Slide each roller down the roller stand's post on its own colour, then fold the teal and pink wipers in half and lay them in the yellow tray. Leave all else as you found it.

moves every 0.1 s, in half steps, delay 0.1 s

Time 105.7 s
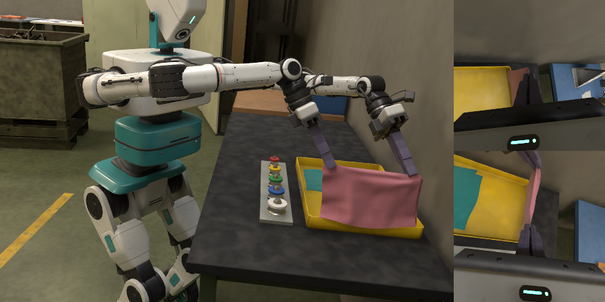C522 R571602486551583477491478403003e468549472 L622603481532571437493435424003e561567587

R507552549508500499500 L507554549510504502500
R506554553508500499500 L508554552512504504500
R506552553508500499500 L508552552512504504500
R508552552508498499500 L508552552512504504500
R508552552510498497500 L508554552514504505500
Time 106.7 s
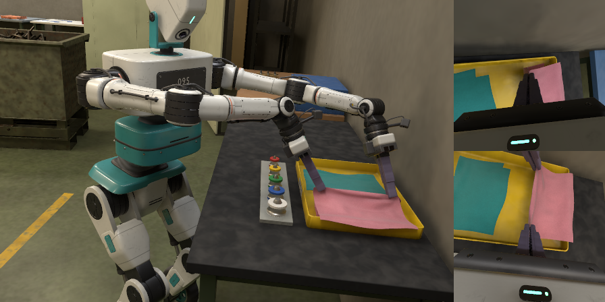C522 R575631514554584490491494401003e476565480 L626631509522585452492453412003e564576600

R506536541506500499500 L504538542
R505528535 L505528535503500502500
R501524533 L503524531
R502518528500500500513 L502520528502500501513
R502510518 L502512518
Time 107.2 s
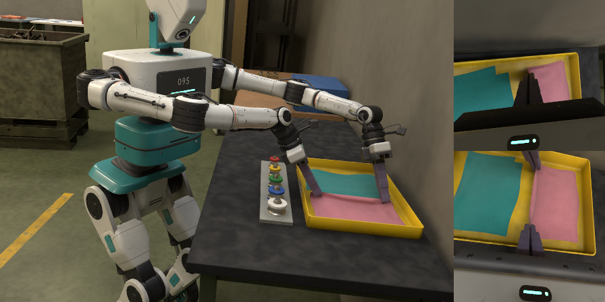C522 R576638524554584492491497400003e479570485 L626639519521587456492456410003e564579606

R501504506
hold
hold
hold
R489482502 L495482507
R479466502e491472479 L491464516
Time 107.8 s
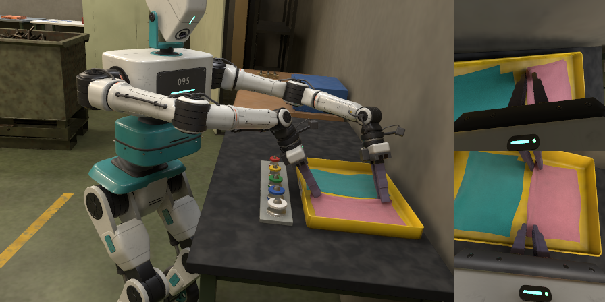C522 R576639524554584492491497400016e479570485 L626640520521587456492457410016e564579608

R474454502e488466479 L491452520
R479450502500500500506e488464482 L493448517500500500508
R486438502e492462490 L496438512
R489426502500500500513 L494424508500500500516
R479416505 L483414507
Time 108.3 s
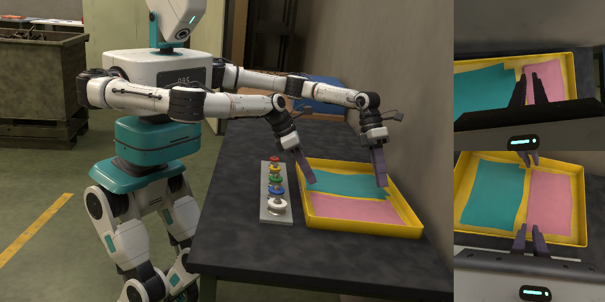C522 R571626525555583493491497400016e477562482 L625627524521587456492457410016e565574613

R464418509502500501511 L470416511500500500524
R444434517 L450428516
R425454523499500502507 L430442519502502501507
R414466528 L425456520
R413472527500500500505 L427466520499500502503
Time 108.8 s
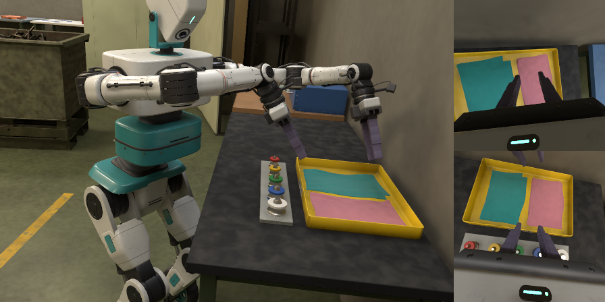C522 R556606529555583493491497400042e470549476 L612605528521587456492457410047e564566623

R417476525 L442474516499500502500
R422478524500500503503 L458482512
R440484519 L477492506
R458490514
R478494507
